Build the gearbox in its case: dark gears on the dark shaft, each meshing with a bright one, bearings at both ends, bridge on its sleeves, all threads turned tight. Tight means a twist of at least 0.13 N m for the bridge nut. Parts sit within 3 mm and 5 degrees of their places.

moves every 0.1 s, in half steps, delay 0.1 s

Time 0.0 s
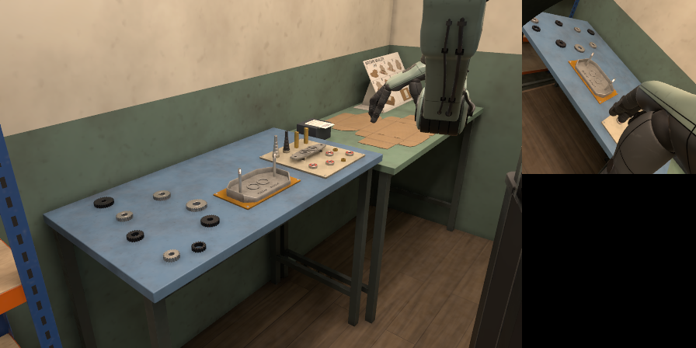C524 R600592548500600500405500532115t519487648i527625649m505626650r484626645e596565471

hold
Rm500498500
Ri497500500m500477498r500488501
Ri495500500m501448482r500451492
Ri493500499m502436455r502430465
Rm502454450r503441438
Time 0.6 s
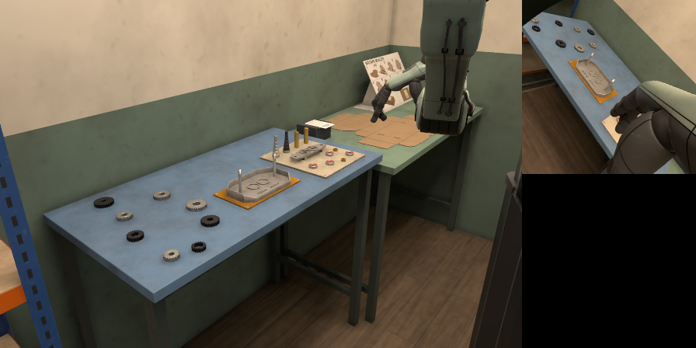C524 R600592548500600500405500532098t519487648i523624649m506584639r483591643e596565471

Rm502481465r503473446
Rr501495471
Rm500499493r500500491
Rm500500494
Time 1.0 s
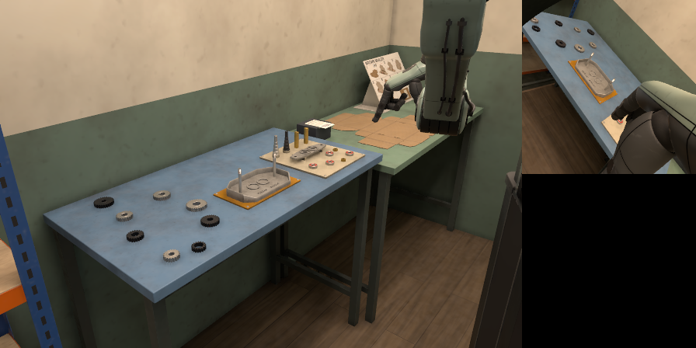C524 R600592548500600500405500532081t520487647i520621650m508553595r486548581e596565471

Rm500500496r500500499 B500500498
B500500492
B501500484
B501500475
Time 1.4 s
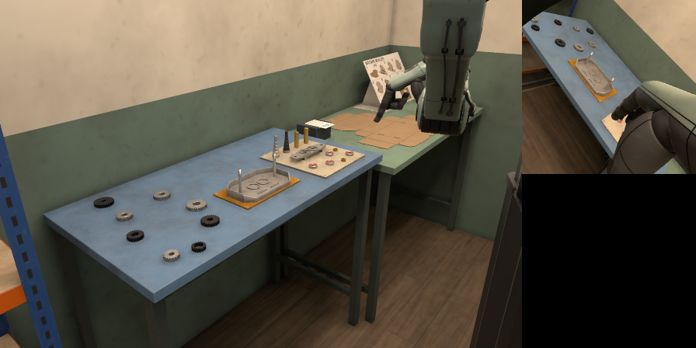C524 R602592548500600500406500533081t520487647i520621650m508553590r486548580e597565470

R503500499 B501500468
B502500461
B502500455
B502500450
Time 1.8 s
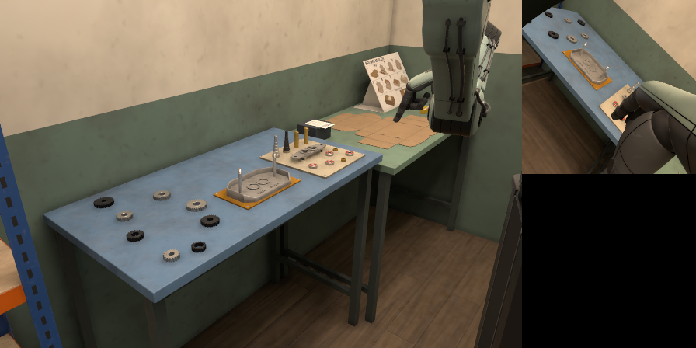C524 R617592546500600500410500543081t520487647i520621650m508553590r486548580e603565469

B502500445
B503500441
B503500437
B503500435
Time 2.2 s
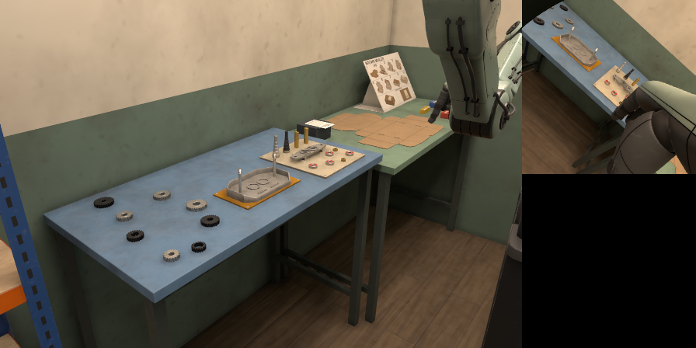C524 R641592538500600500418500558081t520487647i520621650m508553590r487548580e613565466

B502500434
B502500434
R502500498 B503500435
B503500436
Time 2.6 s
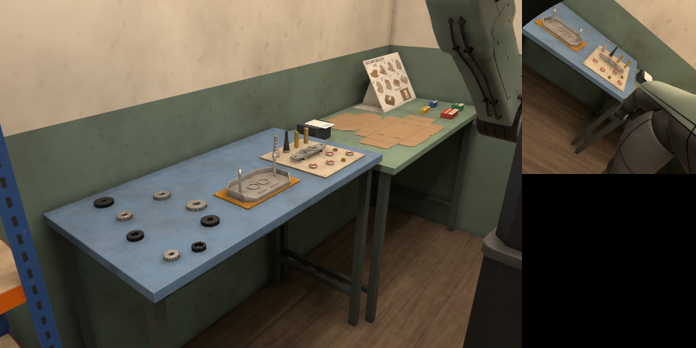C524 R667592525500600500432500573081t520487647i520621650m508553590r486548580e625564459

B503500439
R498498500 B502500443
B502500447
B502500452
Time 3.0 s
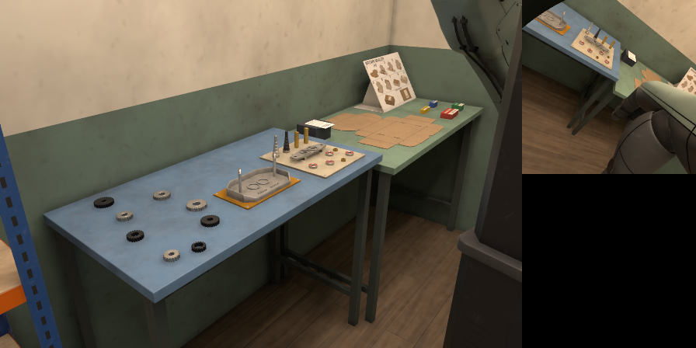C524 R687592508500600500446500584081t520487647i520621650m508553590r486548580e635564451

R498500500 B502500459
B502500466
R498500502 B501500473
B501500480
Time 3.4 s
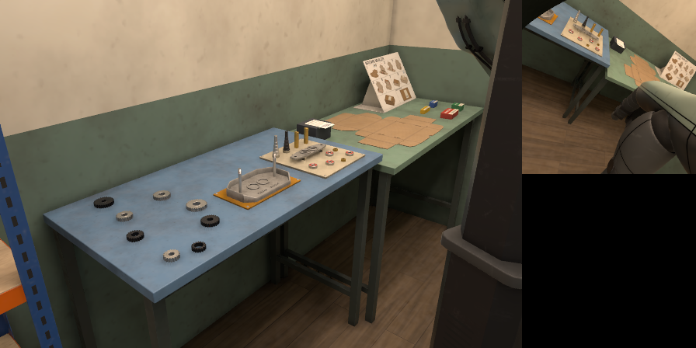C524 R698592495500600500457500590081t520487647i520621650m508553590r487548580e640565445

B501500488
R498500501
B507500500
B518500501
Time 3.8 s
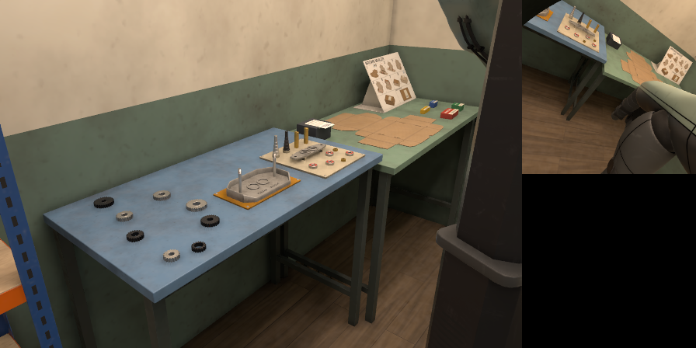C524 R701592492500600500460500591081t520487647i520621650m508553590r486548580e641565443

R497500505 B529500500
B539500500
B547500500
B553500500
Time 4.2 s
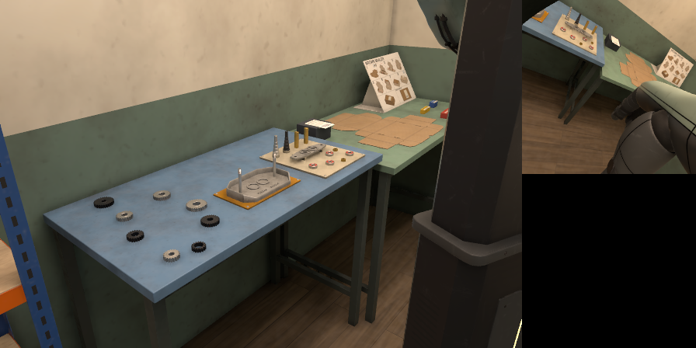C524 R696592503500600500459500591081t520487647i520621650m508553590r486548580e636565453

B555500501
B555500501
B552500501
B547500501
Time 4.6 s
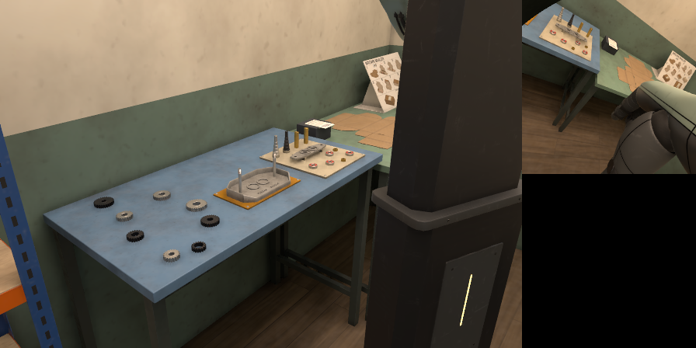C524 R686592525500600500459500591081t520487647i520621650m508553590r486548580e627565475

B538500500
B528500500
B517500500
hold
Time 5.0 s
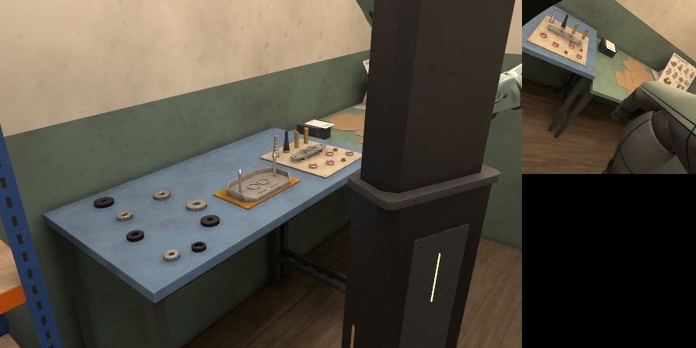C524 R678592543500600500459500591081t520487647i520621650m508553590r486548580e620565491

hold
hold
hold
hold
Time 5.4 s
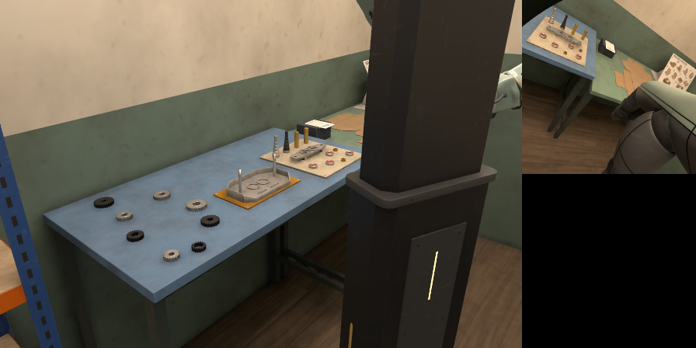C524 R679592542500600500459500591081t520487647i520621650m508553590r486548580e619565493

hold
hold
hold
E504499
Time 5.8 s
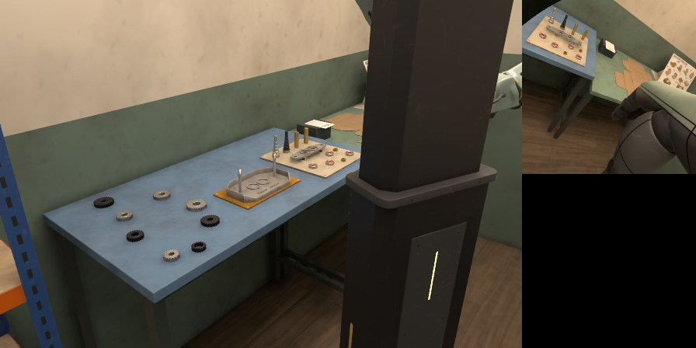C524 R678592543500600500459500591081t520487647i520621650m508553590r486548580e619565493

E523496
E553491
E587486
E613481
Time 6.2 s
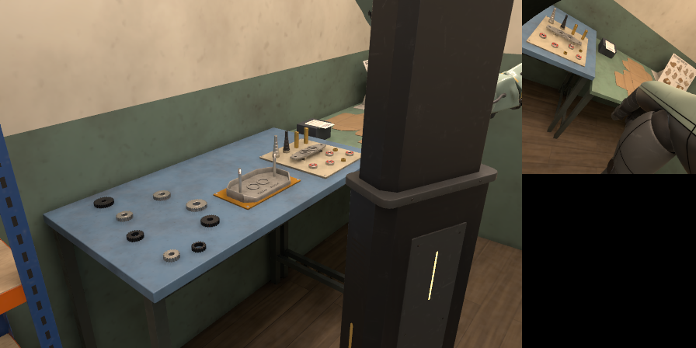C524 R678592543500600500459500591081t520487647i520621650m508553590r486548580e619565493

E626479
E621480
E600483
E566489
